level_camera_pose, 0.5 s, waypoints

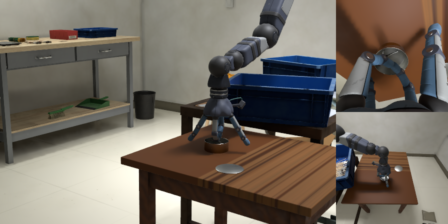R 169 451 1529, 0 100 0, -32 0 -95, 0, tips 0 -6 130, 99 0 141, 0 6 133, -95 0 143. Base. Camera 484, 0 22 97, 100 0 0
R542613632500600500468500405000t500500500i500500500m500500500r500500500 B500500500

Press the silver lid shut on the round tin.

R542614632500600500468500405011t500491503i511500492m500508499r485500490
